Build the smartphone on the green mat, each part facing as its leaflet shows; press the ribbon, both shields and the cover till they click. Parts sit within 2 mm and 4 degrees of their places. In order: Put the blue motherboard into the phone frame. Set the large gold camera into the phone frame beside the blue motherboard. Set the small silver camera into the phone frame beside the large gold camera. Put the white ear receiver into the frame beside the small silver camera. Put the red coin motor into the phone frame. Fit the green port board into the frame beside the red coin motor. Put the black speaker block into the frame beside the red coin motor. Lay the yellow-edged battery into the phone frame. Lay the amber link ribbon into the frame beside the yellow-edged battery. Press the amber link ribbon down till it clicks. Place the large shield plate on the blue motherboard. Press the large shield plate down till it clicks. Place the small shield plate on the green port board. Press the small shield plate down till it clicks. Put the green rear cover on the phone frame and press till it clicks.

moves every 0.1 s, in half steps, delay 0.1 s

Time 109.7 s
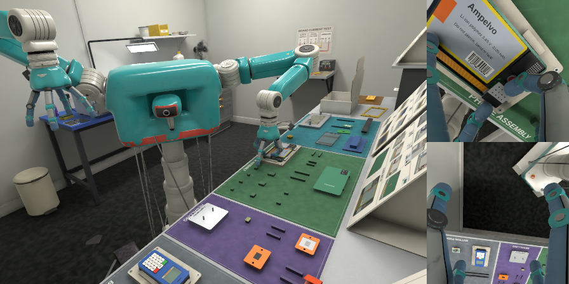C523 R398541401500600500596500529126t500427623i572500623m500572623r428500623e337483440 L543608463499600502580502440023t500518611i585500617m500482611r417500618e590527510

hold
hold
L501498502500500500500m500505498
Lt500498499
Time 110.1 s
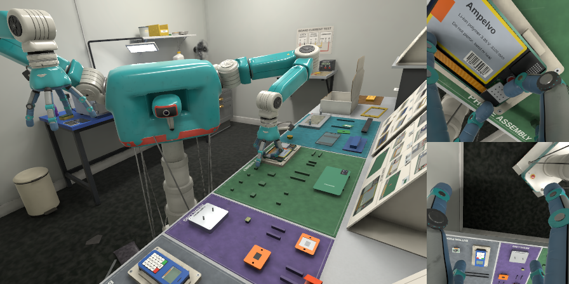C523 R398541401500600500596500529126t500427623i572500623m500572623r428500623e337483440 L543609463499600503580503440019t500517610i586500616m500485610r417500618e590527509

hold
Lm500501500
L500498500500500500500t500499500m500501500
hold
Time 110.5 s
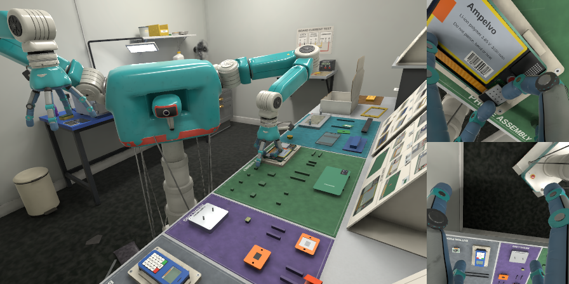C523 R398541401500600500596500529126t500427623i572500623m500572623r428500623e337483440 L543608463499600503580503440015t500515609i585500617m500487609r417500618e590527509

Lt500499500m500501500
Lt500499500m500501500
L499498503m500501500
Lt500502501i501500499m500498501r496500497
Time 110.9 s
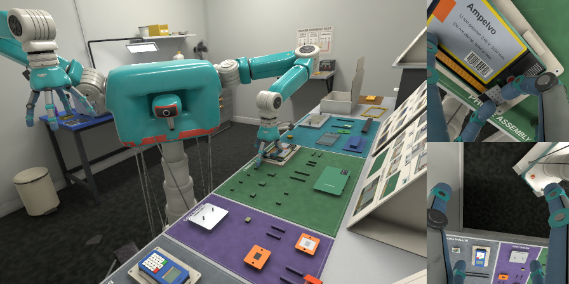C523 R398541401500600500596500529126t500427623i572500623m500572623r428500623e337483440 L543608463499600504580503440013t500514610i585500617m500488609r417500618e590527509

Lt500506501i506500496m500493502r491500493
Lt500508502i507500495m500490502r489500492
Li508500494r491500493
Lt500505501i506500495
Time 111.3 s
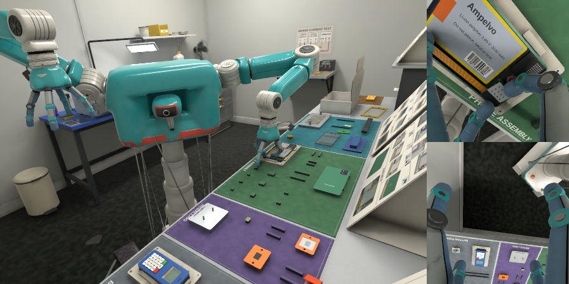C523 R398541401500600500596500529126t500427623i572500623m500572623r428500623e337483440 L543608463499600503580503440023t500519611i589500614m500483610r410500613e590527509

Lr497500497
hold
Lt500503501
L502496499498500501500t500503501r499500500
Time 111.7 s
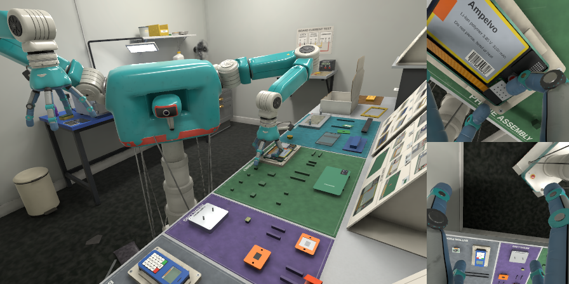C523 R398541401500600500596500529126t500427623i572500623m500572623r428500623e337483440 L543608464499600503580503440030t500521611i594500610m500478611r405500609e590527509

L503494501496500502500
L503490501496500502500
L501488502t500499500
Lt500498500
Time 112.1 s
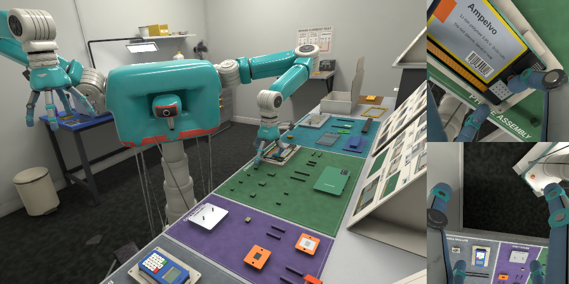C523 R398541401500600500596500529126t500427623i572500623m500572623r428500623e337483440 L543607463498600501580503440033t500524611i595500609m500478611r403500608e590526511

hold
hold
Lt500495500i502500499m500505500
hold
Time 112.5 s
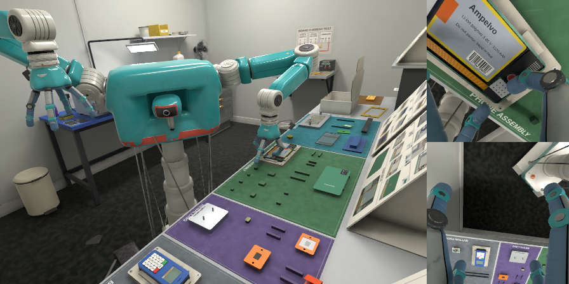C523 R398541401500600500596500529126t500427623i572500623m500572623r428500623e337483440 L543607463498600501580503440031t500522611i595500609m500478611r404500609e591526511

Lt500495500m500505500
Lt500496500m500505500
Lt500496500m500505500
Lt500499499i499500501m500502499
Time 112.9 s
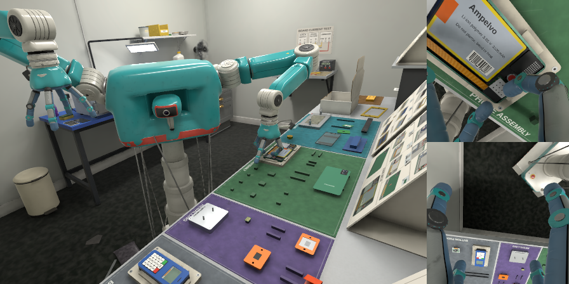C523 R398541401500600500596500529126t500427623i572500623m500572623r428500623e337483440 L543607463498600501580503440020t500516611i597500608m500483611r404500609e590526511

Lt500497498i497500503m500505498r503500502
Lt500499499i499500500m500502499r501500500
Lt500498499i498500502m500504498r502500501
L500504500498500496500t500501501i502500498m500499501r498500498
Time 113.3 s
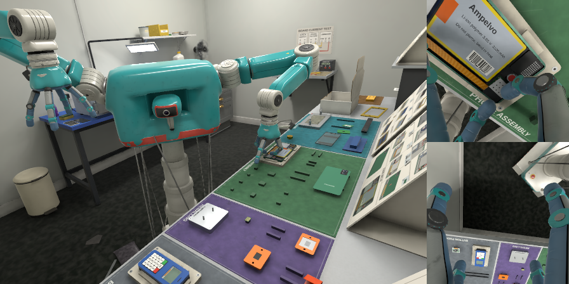C523 R398541401500600500596500529126t500427623i572500623m500572623r428500623e337483440 L543607463498600501580503440012t500513610i595500610m500488610r406500610e590526511

L501512502497500495500t500500501r498500499
L501516502i501500499
L501516502
L499518503i502500498
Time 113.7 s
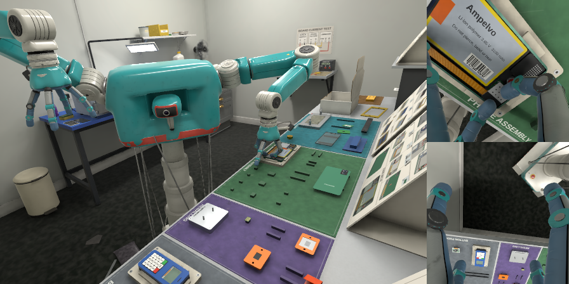C523 R398541401500600500596500529126t500427623i572500623m500572623r428500623e337483440 L543609463500600500580500440012t500513610i595500610m500487610r404500608e591527510

L499520503t500499500i501500499m500502500
L499520503t500498500i498500502m500503500r503500503
Lt500499501i496500503m500502501r505500504
Li495500505r505500504
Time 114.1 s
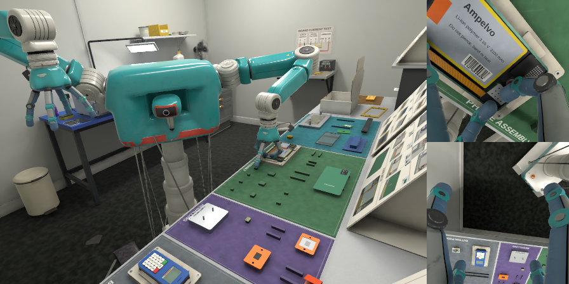C523 R398541402500600500596500529126t500427623i572500623m500572623r428500623e337483440 L543610463501600500580499440009t500512608i596500609m500490607r404500609e591528510

Li494500505r504500503
Li495500505r505500504
L502514504499500503500i493500506r505500504
L502510504m500498503
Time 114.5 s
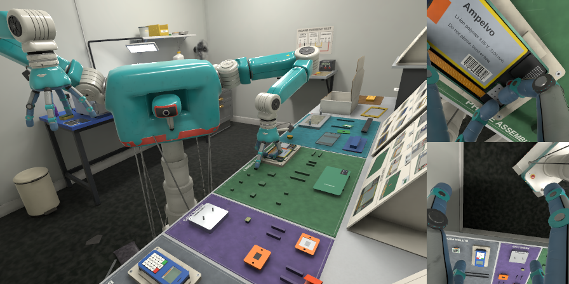C523 R398541401500600500596500529126t500427623i572500623m500572623r428500623e337483440 L543610463501600500580499440005t500510607i596500609m500492606r410500614e591528509

L502496504t500503504i495500504m500496504r500500499
L500482504t500506504i499500501m500493504r498500498
L499472503t500507503i498500501m500492503r492500494
L499468503i503500497r490500492
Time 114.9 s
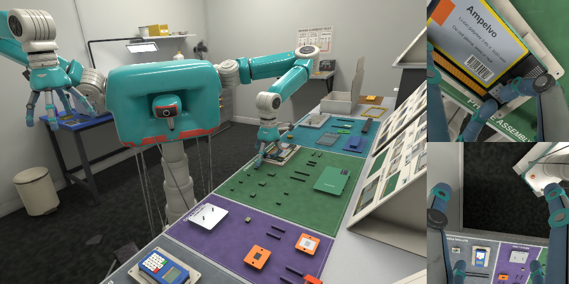C523 R398541401500600500596500529126t500427623i572500623m500572623r428500623e337483440 L543609463501600501580500440011t500513610i592500612m500489609r414500616e591527510

L501468502i504500496m500496501r491500493
L500472500499500503500r494500495
L500482500
Lr499500499
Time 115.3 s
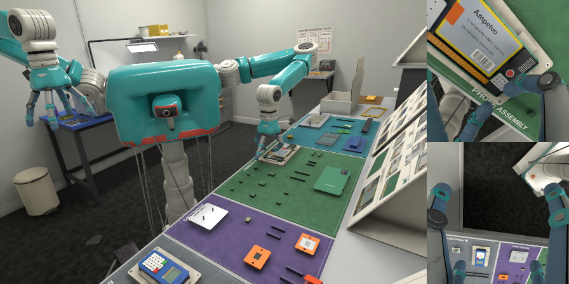C523 R398541401500600500596500529126t500427623i572500623m500572623r428500623e337483440 L543603463499600500580500440021t500518611i595500609m500483611r405500610e590524513

hold
hold
Lm500499501
Lt500508506m500492506
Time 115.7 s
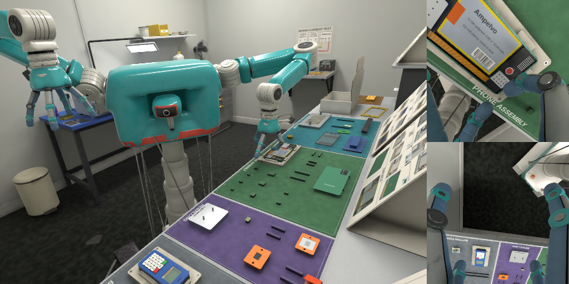C523 R398541401500600500596500529126t500427623i572500623m500572623r428500623e337483440 L543602463499600500580501440022t500518611i596500608m500482611r404500609e590524513

Lt500523513m500475514
Lt500541513m500457513
Lt500545506m500458507
Lm500467499
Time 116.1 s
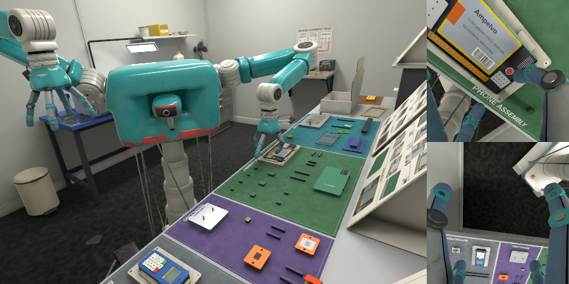C523 R398541401500600500596500529126t500427623i572500623m500572623r428500623e337483440 L543602463499600500580501440066t500540624i596500608m500460624r404500609e590524513

Lt500517497
Lt500506498
hold
L502498499t500495500m500504499
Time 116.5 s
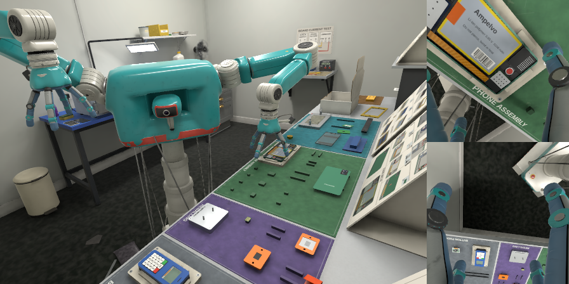C523 R398541401500600500596500529126t500427623i572500623m500572623r428500623e337483440 L543602463499600500580501440126t500572623i596500608m500428624r404500609e590524513

L510494490t500487500m500511499
L522490477t500487500
L543484457t500490499m500510499
L558480439t500494500m500512500
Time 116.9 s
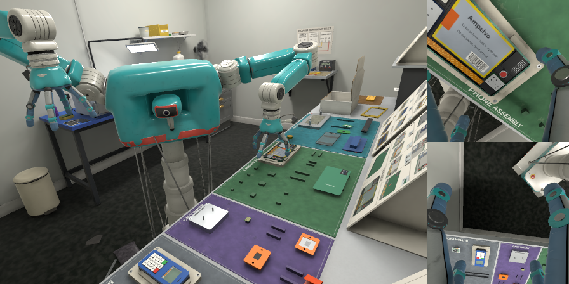C523 R398541401500600500596500529126t500427623i572500623m500572623r428500623e337483440 L546601461499600500580501440110t500561624i596500608m500438623r404500609e590523513

L565484431t500496500m500512500
L565488431502500499500t500496500m500511500e496502468
L565494431t500494500m500505500e494504460
L566500428t500493500m500504500
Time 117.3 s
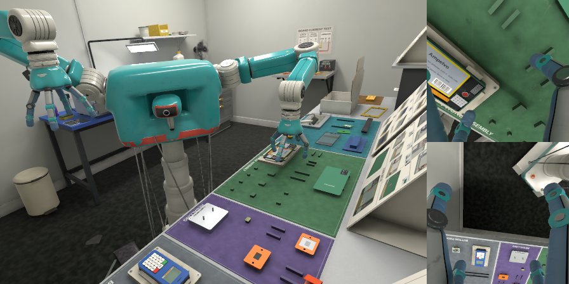C523 R398541401500600500596500529126t500427623i572500623m500572623r428500623e337483440 L560598446499600501580501440091t500554623i596500608m500450623r404500609e590524509

L567506430t500502500i500500501m500503500
L566510433t500499500i498500502m500509500r503500502
L564516434t500498500i500500501m500501500r500500499
L560518438t500495500r499500499
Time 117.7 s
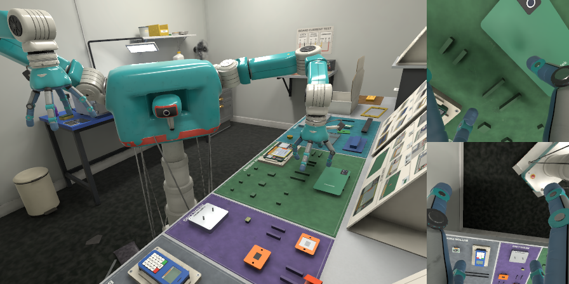C523 R398541401500600500596500529126t500427623i572500623m500572623r428500623e337483440 L574600430499600501580501440083t500552623i596500608m500455623r405500609e588527499

L543514454t500496500m500496500
L524508473r499500500
L510502490i501500499
Li502500498
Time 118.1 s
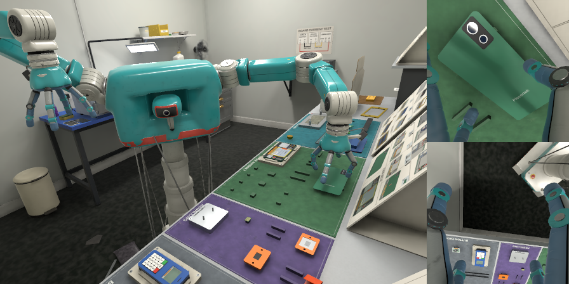C523 R398541401500600500596500529126t500427623i572500623m500572623r428500623e337483440 L584604420499600501580501440079t500547623i595500610m500454623r403500608e585532490

hold
hold
L502510499
L504522498
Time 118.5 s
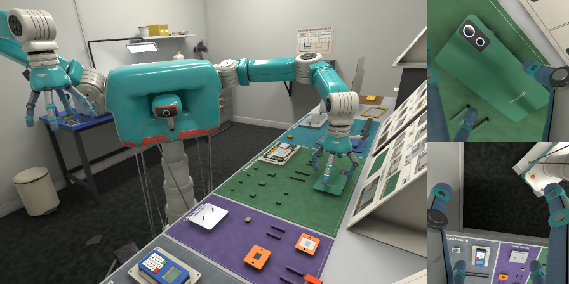C523 R398541401500600500596500529126t500427623i572500623m500572623r428500623e337483440 L585604419500600500580501440079t500546623i595500610m500454623r404500609e585532490

L502520499
L500512500
L500504500
hold
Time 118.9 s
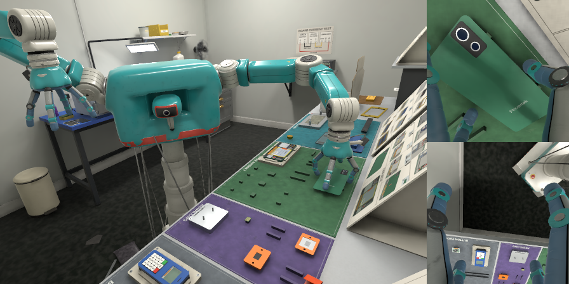C523 R398541401500600500596500529126t500427623i572500623m500572623r428500623e337483440 L585608419500600500580501440079t500546623i595500610m500454623r404500609e585535488

hold
hold
Lt500492500m500508500
Lt500488500m500512500
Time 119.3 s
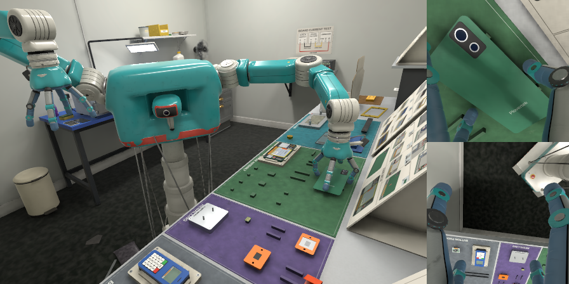C523 R398541401500600500596500529126t500427623i572500623m500572623r428500623e337483440 L585609419500600500580500440079t500546623i595500610m500454623r404500609e585535488

Lt500488500m500512500
Lt500497499i501500499m500505499
Lt500494498i499500500m500511498r502500502
Lt500492498i497500503m500513497r505500504
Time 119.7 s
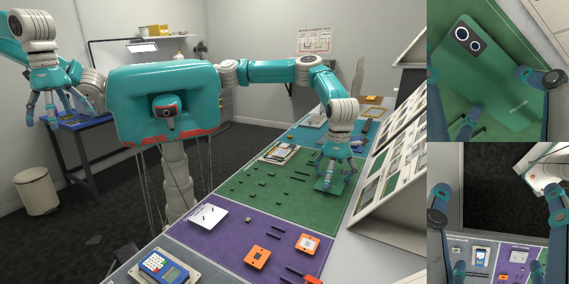C523 R398541401500600500596500529126t500427623i572500623m500572623r428500623e337483440 L585608419500600500580500440060t500536624i595500610m500462623r404500609e585535488

Lt500491498i495500504m500514497r507500505
Lt500490498i495500504r506500505e502518504
Li495500503r505500504e503532505
Li496500503r506500504e503540510
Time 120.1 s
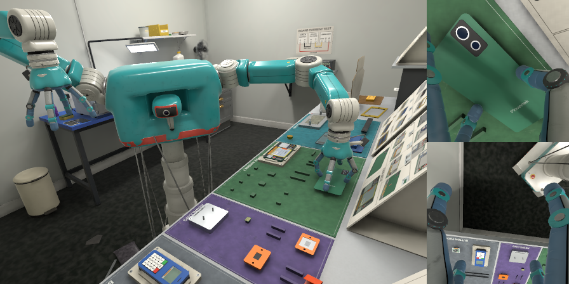C523 R398541401500600500596500529126t500427623i572500623m500572623r428500623e337483440 L585608419500600500580500440060t500537623i589500614m500463623r410500614e585536489

L499498503500500500500i497500502e501542506
L499498503i495500503e499540503
Li498500502r505500503e498536505
Li498500501r505500503e496540502
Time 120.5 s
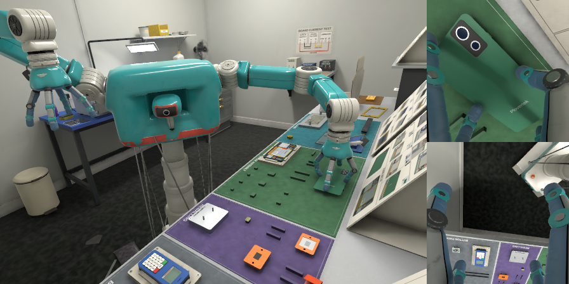C523 R398541401500600500596500529126t500427623i572500623m500572623r428500623e337482440 L585608419499600500580501440060t500536623i585500618m500463623r416500618e585545490

Li498500501r505500503e494544501
L501500502e493542504
Li497500501e491540500
L499498503e492532498
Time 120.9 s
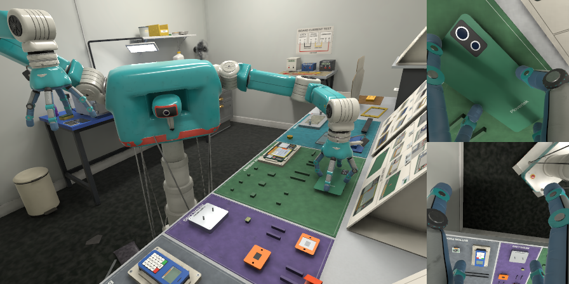C523 R398541401500600500596500529126t500427623i572500623m500572623r428500623e337483440 L585608419499600500580501439060t500536623i582500619m500463623r421500621e584553491

L499496503i497500501
L501494502i496500502
L501490502
L498484501
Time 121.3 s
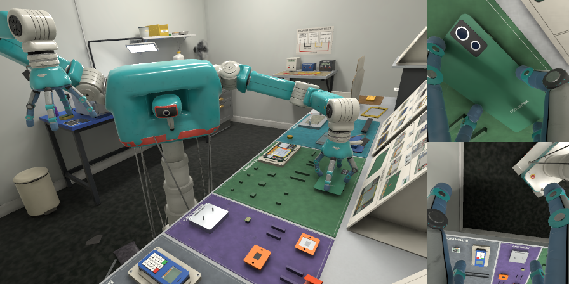C523 R398541401500600500596500529126t500427623i572500623m500572623r428500623e337483440 L585608419500600500580501439060t500536623i578500621m500463623r421500621e583557491

L498476501
L496474505
L489480517
L478484535
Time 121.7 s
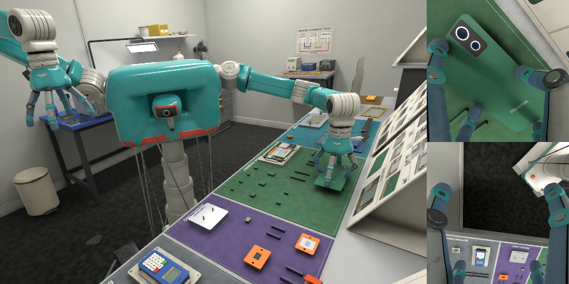C523 R398541401500600500596500529126t500427623i572500623m500572623r428500623e337483440 L585604419500600500580500439060t500536623i576500622m500463623r422500621e584555491

L460480560
L445476580
L440478587
L439484590
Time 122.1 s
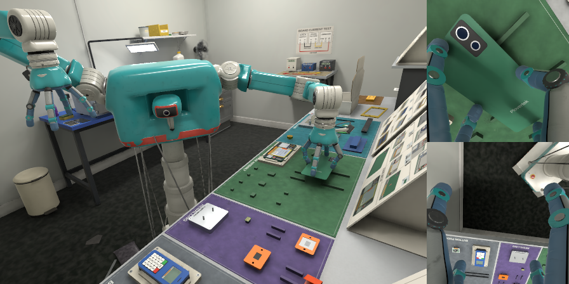C523 R398541401500600500596500529126t500427623i572500623m500572623r428500623e337483440 L577600431500600500580500439060t500536623i576500622m500463623r422500621e588554502

L438490588
L438492588
L438496588500500500500
L440502587
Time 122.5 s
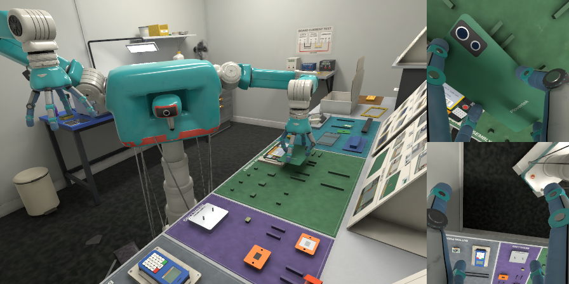C523 R398541401500600500596500529126t500427623i572500623m500572623r428500623e337483440 L563598450500600500580500439060t500536623i576500622m500463623r422500621e591548517

L440506587
L447506579
L461506555
L478504530
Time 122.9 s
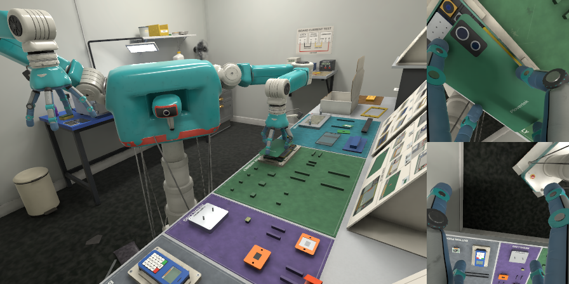C523 R398541401500600500596500529126t500427623i572500623m500572623r428500623e337483440 L550599469500600500580500440060t500536623i576500622m500463623r422500621e592542528

L491500512
hold
L501498502
hold
